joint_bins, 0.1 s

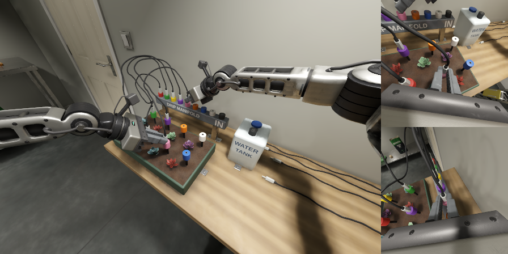R joints 97 21 -104 73 -88 31 10, 641 7 161, 54 54 -64, 71 -71 0, 12. L joints 92 63 -102 123 -89 30 -8, 427 93 132, 34 -70 -63, -91 -42 -1, 12. Torso joints 414. Base. Head 0 40. Camera 122 0 437, 77 0 -64, 0 -100 0

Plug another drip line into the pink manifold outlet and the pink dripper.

129 129 128 131 126 126 131 0 129 129 129 129 130 128 128 0 128 128 128 128 128 128
